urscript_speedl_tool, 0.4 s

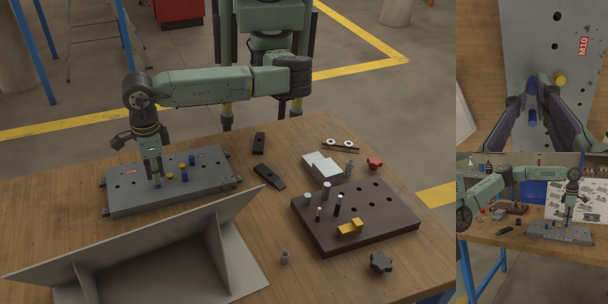R -199 659 692, 0 100 0, -31 0 95, 14. Base. Camera 731, -2 65 76, 100 2 0

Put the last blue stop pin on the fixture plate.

speedl(in_tool([0.000, 0.000, 0.021, 0.00, 0.00, 0.00]), a=5)
rq_move(240)
set_base([0.000, 0.000, 0.000])
